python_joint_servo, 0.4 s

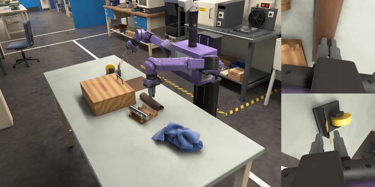R joints 151 80 60 133 -60 -116 19, 447 -335 1039, 57 -25 -79, 72 -31 62, 25. L joints 125 41 64 100 -36 -99 -6, 509 169 932, 4 0 -100, -100 -3 -4, 8. Torso joints 624. Base. Camera 1118 1264 1644, -38 -79 -48, -88 47 -8
right.servo_j([2.636, 1.390, 1.050, 2.313, -1.053, -2.025, 0.333])
right.gripper.move(0.025)
left.servo_j([2.175, 0.708, 1.110, 1.740, -0.637, -1.730, -0.104])
left.gripper.move(0.008)
torso.move(0.624)
base.move(0.000, 0.000, 0.000)

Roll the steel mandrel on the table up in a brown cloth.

left.servo_j([2.141, 0.701, 1.128, 1.715, -0.614, -1.763, -0.101])
left.gripper.move(0.009)
